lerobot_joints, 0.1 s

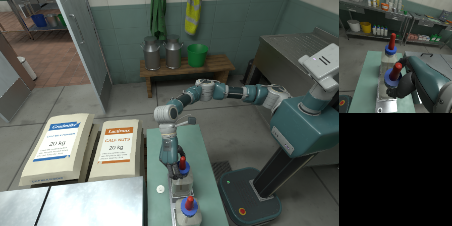R joints 92 24 -76 68 115 -74 -9, 593 45 255, -35 20 -92, 50 86 -1, 64, tips 15 7 124, 24 87 126, 6 86 125, -10 40 66, -22 39 60. Torso joints 595. Camera 699 354 890, -14 -69 -71, -97 22 -2
{"j1.pos": 91.8, "j2.pos": 24.3, "j3.pos": -75.6, "j4.pos": 68.2, "j5.pos": 115.2, "j6.pos": -73.6, "j7.pos": -8.8, "grip.pos": 67, "thumb_x.pos": 15.0, "thumb_y.pos": 7.2, "thumb_z.pos": 124.2, "index_x.pos": 23.7, "index_y.pos": 86.6, "index_z.pos": 125.6, "middle_x.pos": 6.0, "middle_y.pos": 86.1, "middle_z.pos": 125.2, "ring_x.pos": -10.0, "ring_y.pos": 40.4, "ring_z.pos": 66.2, "little_x.pos": -21.6, "little_y.pos": 38.9, "little_z.pos": 59.7, "t1.pos": 595.3}

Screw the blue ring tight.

{"j1.pos": 91.5, "j2.pos": 17.1, "j3.pos": -73.1, "j4.pos": 55.0, "j5.pos": 119.2, "j6.pos": -85.5, "j7.pos": -26.7, "grip.pos": 67, "thumb_x.pos": 14.7, "thumb_y.pos": 6.9, "thumb_z.pos": 124.2, "index_x.pos": 23.7, "index_y.pos": 87.2, "index_z.pos": 125.5, "middle_x.pos": 6.0, "middle_y.pos": 86.3, "middle_z.pos": 125.2, "ring_x.pos": -10.1, "ring_y.pos": 40.5, "ring_z.pos": 65.9, "little_x.pos": -21.4, "little_y.pos": 38.8, "little_z.pos": 59.7, "t1.pos": 595.9}
